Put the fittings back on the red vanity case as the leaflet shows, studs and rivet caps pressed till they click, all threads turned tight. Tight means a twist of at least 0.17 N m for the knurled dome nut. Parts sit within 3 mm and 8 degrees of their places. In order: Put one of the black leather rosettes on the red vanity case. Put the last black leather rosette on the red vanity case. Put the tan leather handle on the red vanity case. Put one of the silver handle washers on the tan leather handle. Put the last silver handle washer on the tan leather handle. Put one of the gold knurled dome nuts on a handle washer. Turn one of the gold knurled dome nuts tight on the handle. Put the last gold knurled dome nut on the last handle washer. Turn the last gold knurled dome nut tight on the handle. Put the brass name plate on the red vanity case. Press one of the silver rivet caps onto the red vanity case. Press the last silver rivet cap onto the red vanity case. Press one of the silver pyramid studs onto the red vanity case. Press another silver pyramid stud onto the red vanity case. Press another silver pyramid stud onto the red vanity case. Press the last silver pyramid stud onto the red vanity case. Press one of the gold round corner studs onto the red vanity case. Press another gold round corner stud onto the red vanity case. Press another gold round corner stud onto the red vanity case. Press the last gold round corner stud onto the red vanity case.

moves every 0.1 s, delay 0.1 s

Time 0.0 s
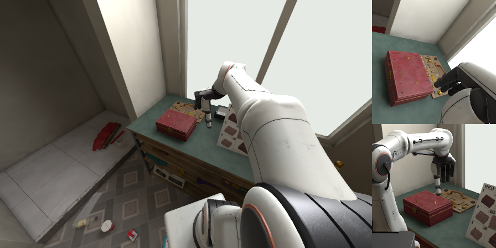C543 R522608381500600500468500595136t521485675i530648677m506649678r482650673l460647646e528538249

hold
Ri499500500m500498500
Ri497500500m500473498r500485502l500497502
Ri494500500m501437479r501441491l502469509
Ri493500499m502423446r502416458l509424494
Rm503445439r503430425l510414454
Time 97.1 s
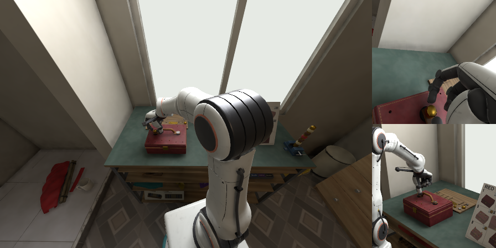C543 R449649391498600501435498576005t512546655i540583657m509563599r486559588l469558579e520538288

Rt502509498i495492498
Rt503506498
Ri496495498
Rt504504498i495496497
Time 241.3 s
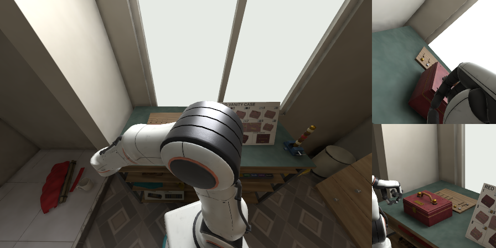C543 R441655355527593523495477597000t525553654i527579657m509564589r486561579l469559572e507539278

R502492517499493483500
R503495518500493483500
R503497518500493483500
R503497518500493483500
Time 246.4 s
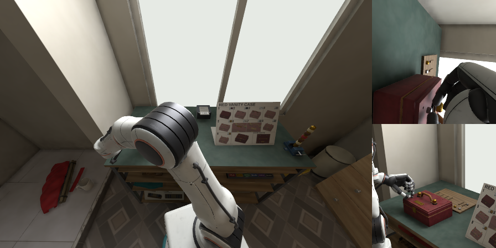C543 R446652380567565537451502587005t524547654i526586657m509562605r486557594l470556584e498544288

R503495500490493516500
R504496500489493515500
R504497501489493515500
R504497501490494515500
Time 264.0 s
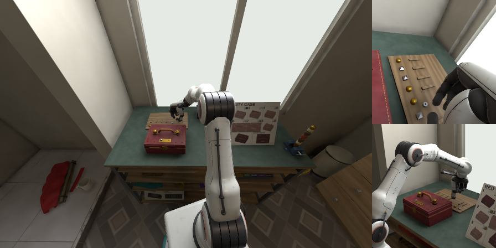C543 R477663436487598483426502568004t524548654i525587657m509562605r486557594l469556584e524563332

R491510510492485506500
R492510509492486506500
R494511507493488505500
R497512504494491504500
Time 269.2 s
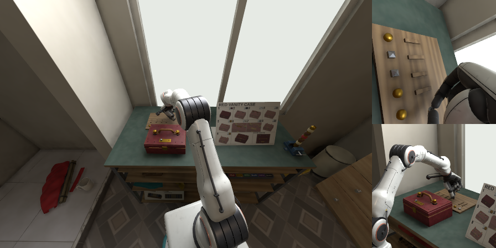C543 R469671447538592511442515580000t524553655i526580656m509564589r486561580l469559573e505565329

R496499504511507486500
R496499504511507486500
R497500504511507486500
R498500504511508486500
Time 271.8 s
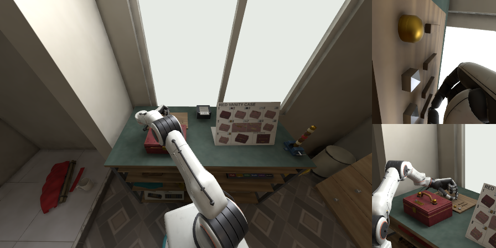C543 R468674454581553523474498596000t524553655i526580656m509564589r486561580l469559573e482590334

hold
hold
hold
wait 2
Rt501505497i501497499
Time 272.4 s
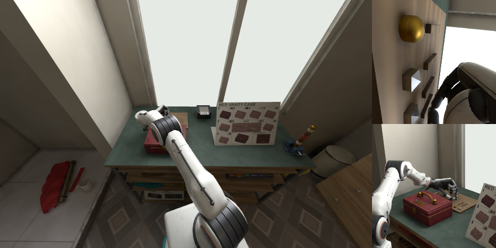C543 R468674454581553523474498596000t524553655i526580656m509564589r486561580l469559573e482590334

Rt500502499i500498500
Rt500499500i500500499
Ri500501499
Rt500498500i500502499
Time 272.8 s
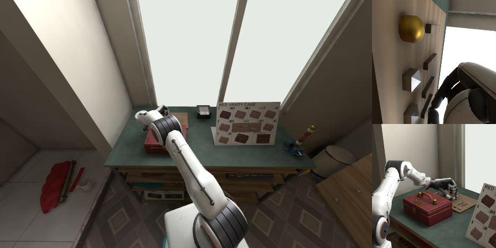C543 R468674454581553523474498596000t524553655i526580656m509564589r486561580l469559573e482590334

Rt500496500i499504500m500499503r500499502l500499502
Rt500495500i499505501m500499508r500500505l500498505
Rm500499508r500497508l500498504
Rm500501507r500498505l501498507
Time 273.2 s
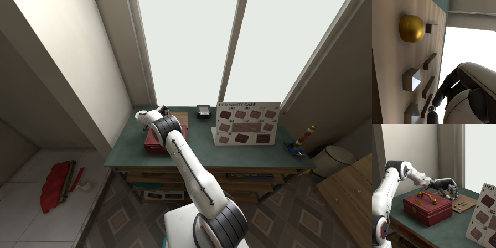C543 R468674454581553523474498596004t524548655i525585657m509563596r486560585l469557577e482590334

Rm500502505r500499503l501499506
Rm500500503r500498505l501499506
Rm500500503l500500503
Rm500500503r500498504l501500502
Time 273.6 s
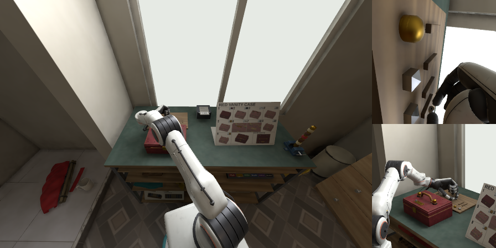C543 R468674454581553523474498596006t524547655i525586657m509563600r486557591l469556584e482590334

Rm500500503r500500503
R501498500500500501500
R501496500499500503500m500499502
R502495500498500508500
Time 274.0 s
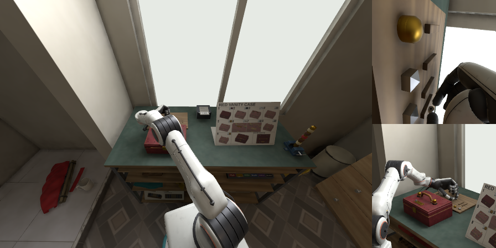C543 R468674454581555523474498596006t524547655i525586657m509563603r486557594l470556584e483589334

R504496500497500513500m500499502
R504496500497500516500
R504496500496500518500
R504496499496500519500
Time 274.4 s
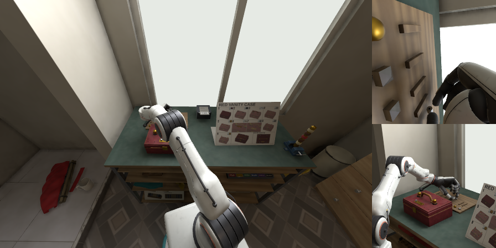C543 R467674454567571520474498596005t524547655i525586657m509562605r486557594l470556585e489580333

R505496500496501520500
R505496500496501520500
R505496501496500519500
R506497500495500519500
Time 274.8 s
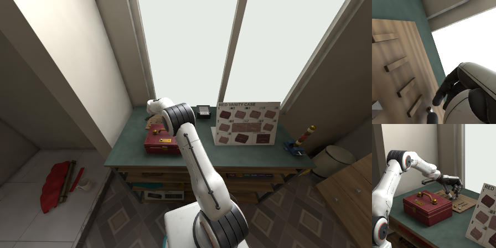C543 R468674455545588515475497597005t524547655i525586657m509562605r486557594l470556585e497572332

R506498500495500519500
R506498500496500520500
R505498500496501519500
R505497501496501518500
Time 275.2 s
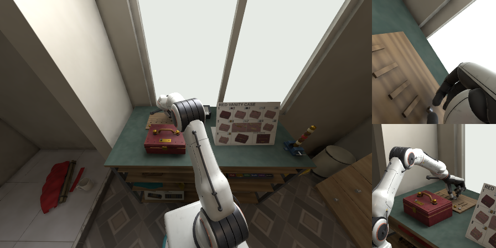C543 R468674454519598508476497597005t524547655i525586657m509562605r486557594l470556585e505568332

R505499500496500517500
R506500500496500517500
R505499500497500516500
R505499500497500515500
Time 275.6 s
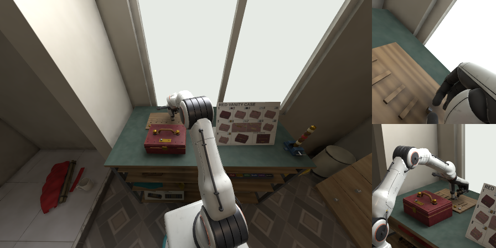C543 R468674454496600502477497597005t524547655i525586657m509562605r486557594l470556585e511567333

R505500500497500515500
R504501500496500516500
R504501500496500516500
R504500501497500514500
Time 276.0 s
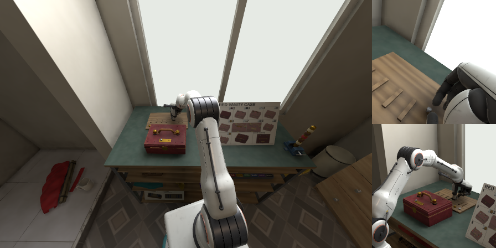C543 R468674454474597496477498597005t524547655i525586657m509562605r486557594l470556585e517568335

R503500500498500511500
R501500499498500509500
R501500499499501506500
hold
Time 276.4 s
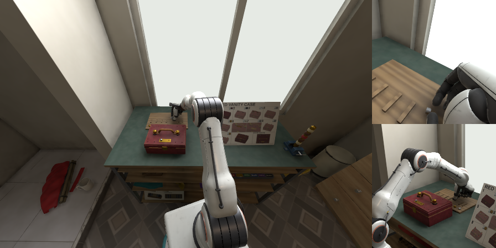C543 R468674455462592494478497598005t524547655i525586657m509562605r486557594l470556585e520569337

hold
hold
R497500499
R495501499499499500500
R496503499
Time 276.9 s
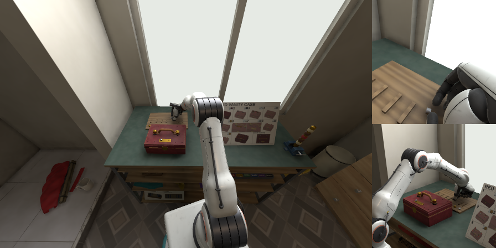C543 R468674455462592494478498598005t524547655i525586657m509562605r486557594l470556585e519570337

R499505499
hold
hold
hold
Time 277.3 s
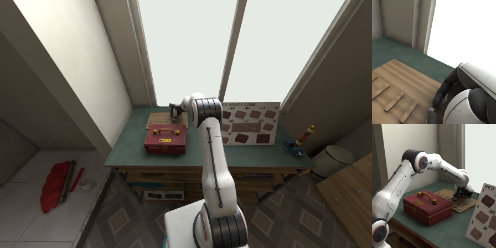C543 R467676455462592493478498597005t524547655i525586657m509562605r486557594l470556585e519571338

Rt500503500i500497500
Rt500505500i501495500
Ri501494500
Rt500504500i501494500
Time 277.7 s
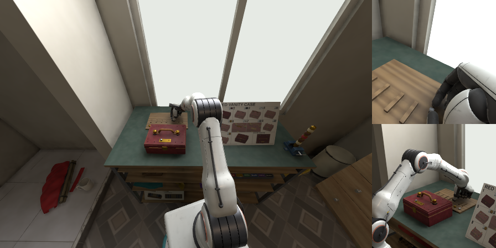C543 R467676455462592493478498597000t524551655i526582657m509562605r486557594l470556585e519571338

Rt500503500i500494500
Rt500503500i500494500
Rt500500499i500498498r500500499
Rt501503497i501496496m500500496r500500496l500500497
